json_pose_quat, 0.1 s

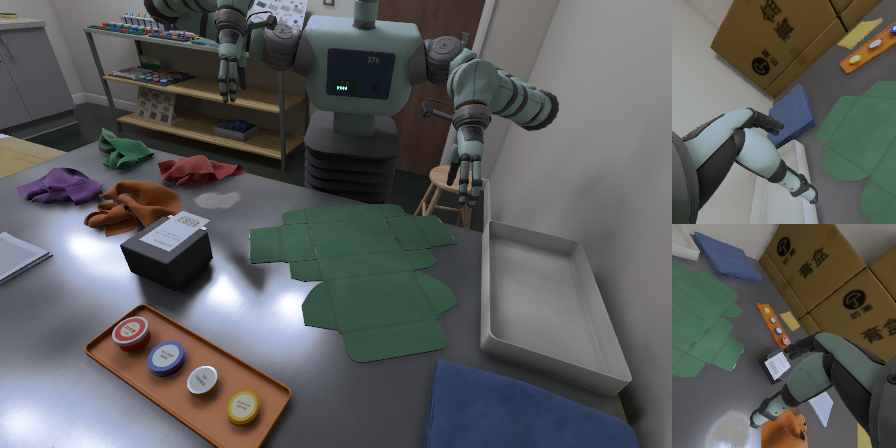R 402 -267 301, 2 2 -100, 100 1 2, 81, tips 13 -10 103, 18 89 104, 3 90 105. L 594 190 212, 17 0 -99, -99 0 -17, 81, tips 13 10 103, 18 -89 104, 3 -90 105. Base. Camera 1133 -25 509, -80 -1 -59, -6 100 7
{"right": {"position": [0.402, -0.267, 0.301], "rotation": [0.001, 0.705, 0.709, 0.014], "gripper": 0.081, "thumb": [0.013, -0.010, 0.103], "index": [0.018, 0.089, 0.104], "middle": [0.003, 0.090, 0.105]}, "left": {"position": [0.594, 0.190, 0.212], "rotation": [0.061, -0.705, 0.704, -0.060], "gripper": 0.081, "thumb": [0.013, 0.010, 0.103], "index": [0.018, -0.089, 0.104], "middle": [0.003, -0.090, 0.105]}, "base": [0.000, 0.000, 0.000]}

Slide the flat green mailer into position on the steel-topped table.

{"right": {"position": [0.457, -0.257, 0.293], "rotation": [0.015, 0.701, 0.712, 0.041]}, "left": {"position": [0.595, 0.189, 0.212]}}
